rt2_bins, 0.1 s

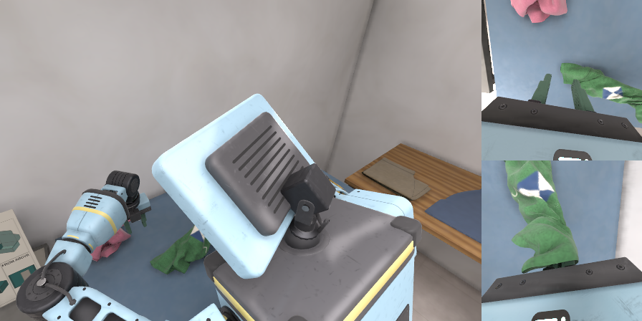R 542 -102 172, 36 21 -91, 91 12 39, 2. L 581 214 219, 9 0 -100, -1 -100 0, 40. Base. Camera -85 290 911, 64 -51 -57, -61 -79 2

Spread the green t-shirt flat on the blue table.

0 130 124 124 132 137 119 255 128 128 128 128 128 128 162 128 128 128
